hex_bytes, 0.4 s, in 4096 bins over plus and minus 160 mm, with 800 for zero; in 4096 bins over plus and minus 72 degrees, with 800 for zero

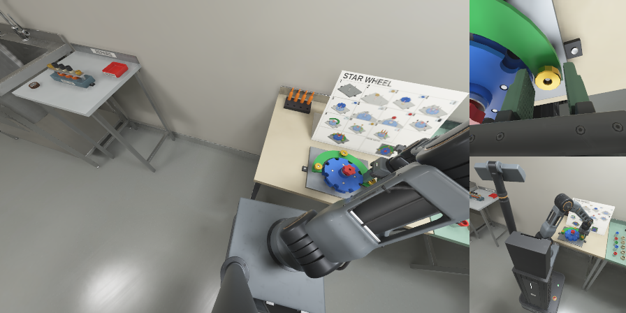R 529 574 228, 0 100 0, 90 0 -43, 37. Base. Head 12 60. Camera 638, 0 87 50, 100 0 0

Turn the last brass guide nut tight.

8008008008008032909AD800800800800800
